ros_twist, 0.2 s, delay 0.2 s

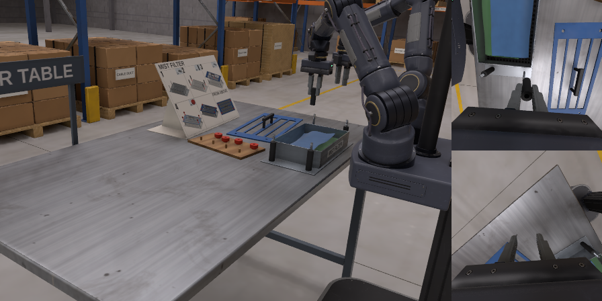R 389 -414 192, 0 0 -100, -82 57 0, 38. L 408 -144 184, 0 0 -100, 100 0 0, 19. Base. Camera -144 1409 491, 49 -81 -33, -85 -53 5

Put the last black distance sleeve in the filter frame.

right_twist: {linear: {x: 0.000, y: 0.000, z: 0.000}, angular: {x: 0.00, y: 0.00, z: 0.00}}
right_gripper: {position: 0.038}
left_twist: {linear: {x: -0.013, y: -0.016, z: 0.000}, angular: {x: 0.00, y: 0.00, z: 0.00}}
left_gripper: {position: 0.009}
cmd_vel: {linear: {x: 0.000, y: 0.000}, angular: {z: 0.00}}
